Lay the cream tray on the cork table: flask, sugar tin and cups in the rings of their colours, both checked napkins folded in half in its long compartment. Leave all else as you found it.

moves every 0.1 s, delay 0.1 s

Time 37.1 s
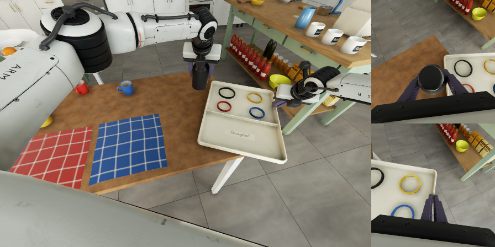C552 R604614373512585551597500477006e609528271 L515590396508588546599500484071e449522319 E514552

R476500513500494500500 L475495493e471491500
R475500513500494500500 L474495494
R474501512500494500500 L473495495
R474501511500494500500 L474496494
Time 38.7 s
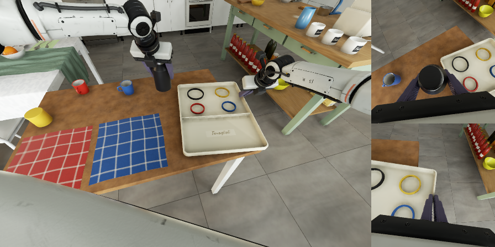C552 R570613389495585553600500509006e591535283 L476585387508589546599500484071e411516312 E514552

R485504502500497500500
R476504504500495500500
R471504504500494501500
R471504503499494501500
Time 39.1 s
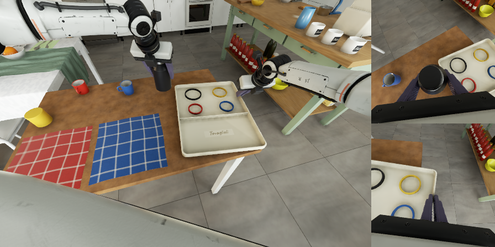C552 R565613390493585553599499513006e587536284 L476585387508589546599500484071e411516312 E514552

R470504503499494501500
R470504502500494501500
R471504501500494501500
R474504501500494501500
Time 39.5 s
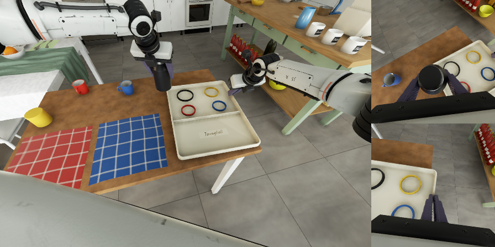C552 R555613392489585552598500521006e581538287 L476585387508589546599500484071e411516312 E514552

R482504500
R491504499500498500528
R496504499
R499504499
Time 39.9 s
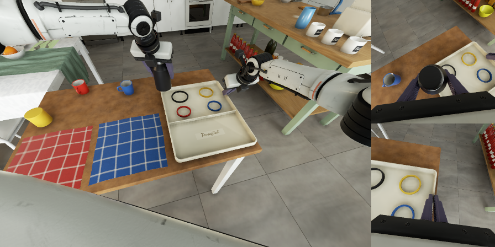C552 R550613392488585552597499525007e579538287 L476585388508589546599500484071e411516312 E514552

R503501500
R503499500500500501500
R501499500
hold
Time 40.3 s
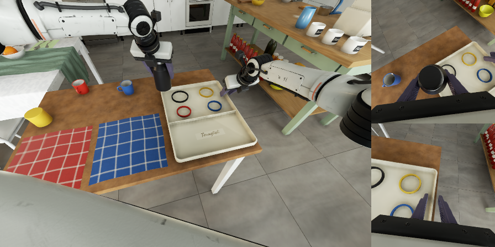C552 R551614392486585551597500525034e579539287 L476585387508589546599500484071e411516312 E514552

hold
R501485496
R502471493
R504463490500499500500e519471494 Le500500500
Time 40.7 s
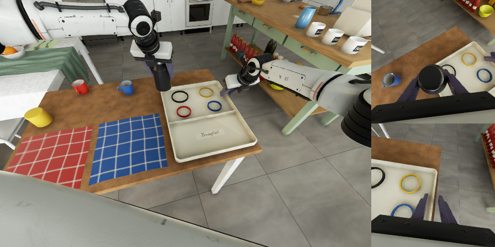C552 R551609391486585551597500526034e583534286 L476585387508589546599500484071e411516312 E514552

R505463485499498500540 L501499499
R509465475498496499540 L508503501
R513471464497493498540 L517506503
R517477457497491498540 L522508504
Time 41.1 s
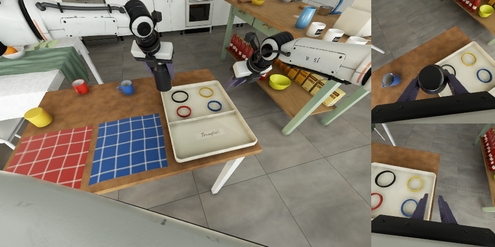C552 R554594382485585550595499530034e596521279 L479587388508589546599500484071e414517314 E514552

R519482453496490498540 L522509504e520502507
R519484452496490498540 L522509504501500500500e521503507
R519484452496490498540 L521509504e520504506
R519484451495489498536 L519508503e518504505
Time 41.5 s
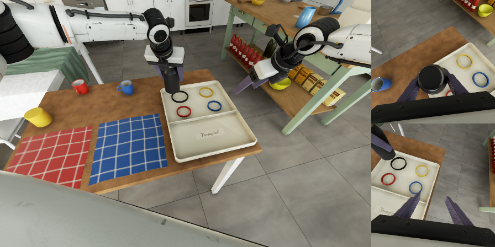C552 R562586362482588544590497543102e612515265 L488591390508588546599500484071e424519317 E514552

R519483451495489498500 L516506503e516504504
R520483451495489498500 L509503501e510504503
R520484451495489498500 L503500500e503501501
R519483451496490498500 Le500498500
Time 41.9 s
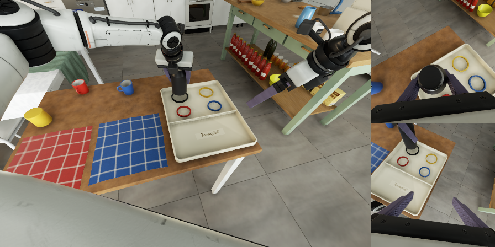C552 R571578341478591535582497557128e623512249 L494594391507588546599500484071e428521318 E514552

R519483451496490498500
R520484451495489498500
R520484451495489498500
R520483452495490498500
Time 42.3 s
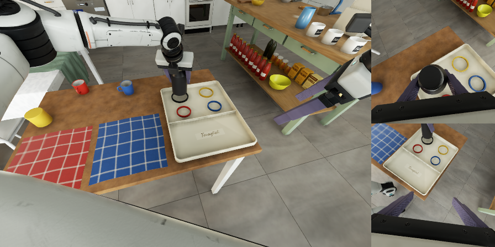C552 R579571320476593527572498569128e631514232 L494595391508588546599500484071e428521318 E514552

R519484454496490498500
R516487461496491498500
R512490470497493498500
R507494484
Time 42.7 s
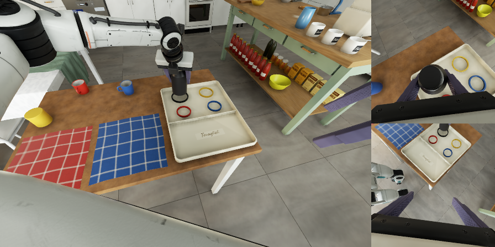C552 R587564301476595520562499578128e634517220 L494595391508588546599500484071e428521318 E514552

R502498495
hold
R500500500499500500500
L500499499
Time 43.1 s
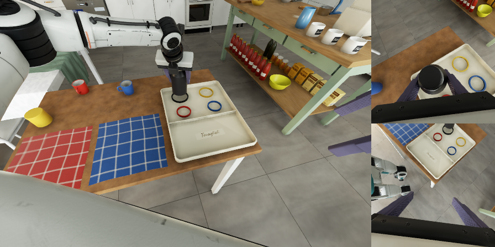C552 R588564299476595519561500580128e634517219 L494595391508588546599500484071e428521318 E514552

L500506499
L500515500
L500516500
L500512499
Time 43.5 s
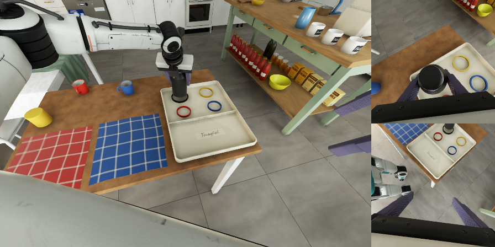C552 R588564299476595518561500580128e634517220 L494599391508588546599500484071e428524318 E514552

L500509499
L500509499
L500505500
hold
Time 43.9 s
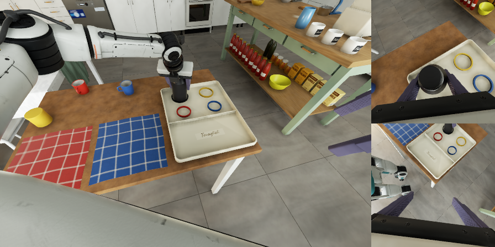C552 R588564299476595518561500580128e634517220 L494604391508588546599500483071e429526319 E514552

hold
L500501500500500500517
hold
hold
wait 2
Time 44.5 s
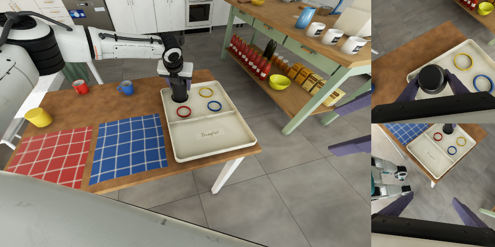C552 R588564299476595518561500580128e634517220 L494604392508588546599500483088e429526319 E514552

hold
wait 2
L498487493
L497472486e489481496
Re499497499 L497460481e487476495
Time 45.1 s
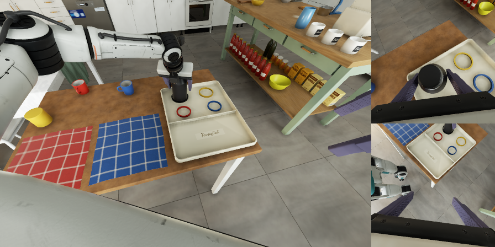C552 R588564299476595518561500580128e634517220 L494600389508588546599500483088e426522318 E514552

L496456478e484475492
L496453477e485475491
L494455477499499500512e487476490
L484463478500496501500
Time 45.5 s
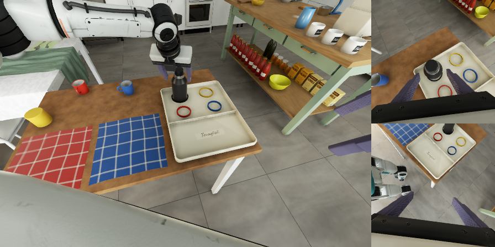C552 R588563299476595518561500580128e633516220 L492581380508588547599500484088e419511314 E514552

R500500500 L470474479502491502500
L457490483503487502500
L449504488503484503500
L446511490504483503500e473502487
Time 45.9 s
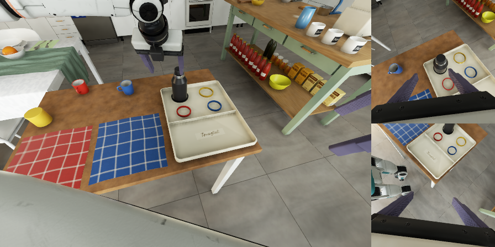C552 R588563299476595518561500580128e633516220 L477572372499586551600502499100e407508308 E514552

L446511489504483503500
L446510489504483503500
L446510489504484504500
L446510489504484504500e478506485
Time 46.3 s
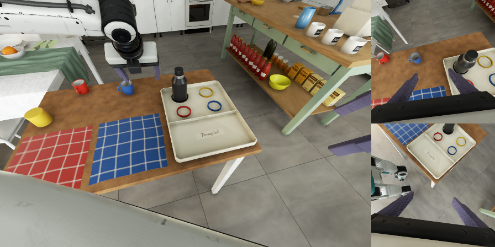C552 R588563299476595518561500580128e633516220 L453577367482582554597505524100e395511302 E514552

L447510488504483503500
L447509488504483503500
L446510488504483504500
L447510488504483504500
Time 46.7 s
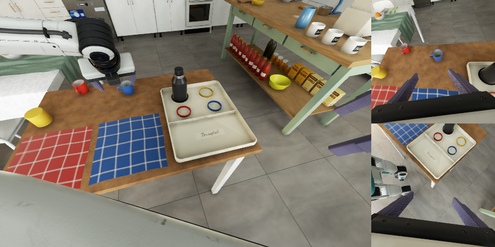C552 R588563299476595518561500580128e633516220 L429581362465577552587507548100e385516294 E514552

L447510487504483503500e482511482
L447510486504483503500
L447509487504484503500
L447510487504484503500
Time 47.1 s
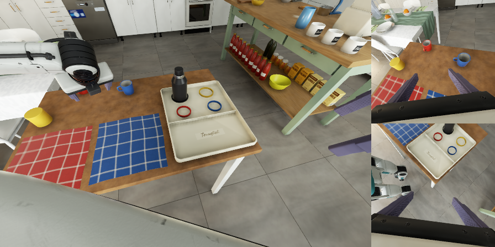C552 R588563299476595518561500580128e633516220 L406585356449572546572507569100e377522285 E514552

L447510486505483504500
L447509486505483504500
L448509486504483503500
L448510486504484503500
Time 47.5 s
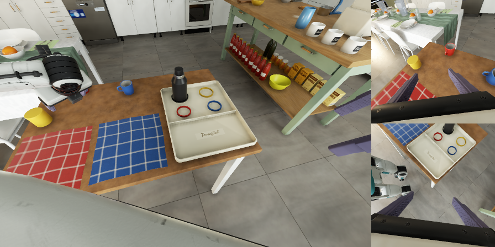C552 R588563299476595518561500580128e633516220 L382589350435567536552504586100e371528276 E514552

L450509487504485503500
L459507489504487503500
L471505492503490502500
L484503496
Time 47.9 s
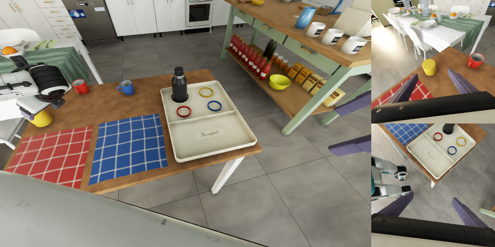C552 R588563299476595518561500580128e634516220 L362593345426562525532501595100e368532270 E514552

hold
L500500499500500500500
L501500500
L499501501
